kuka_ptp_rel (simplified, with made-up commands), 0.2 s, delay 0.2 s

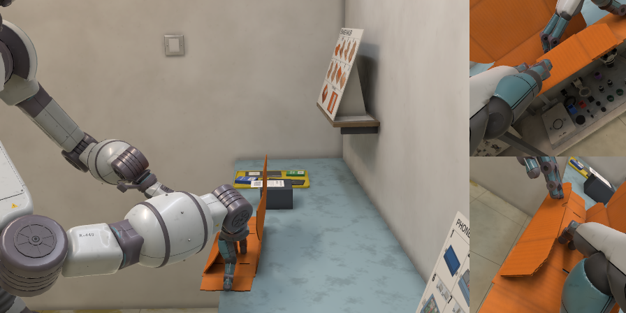R joints 51 41 -42 93 75 -63 -48, 672 -179 757, 4 0 -100, 27 96 1, 119, tips 22 -45 130, 30 159 130, 6 161 131. L joints 46 39 -61 125 8 -76 56, 535 33 782, 5 -1 -100, -97 24 -5, 34, tips 73 -128 92, 38 -177 120, 6 -188 128. Torso joints 496. Base. Camera 504 -1457 1388, 14 96 -24, 99 -15 -3

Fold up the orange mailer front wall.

R: PTP_REL {A1 0.00, A2 -0.02, A3 0.00, A4 -0.08, A5 0.03, A6 0.01, A7 -0.06}
L: PTP_REL {A1 -2.76, A2 2.35, A3 -0.20, A4 2.77, A5 -3.76, A6 0.72, A7 1.74}
L: GRIP(34.3)
L: SET_middle({middle_x 0.0, middle_y -1.7, middle_z -2.1})
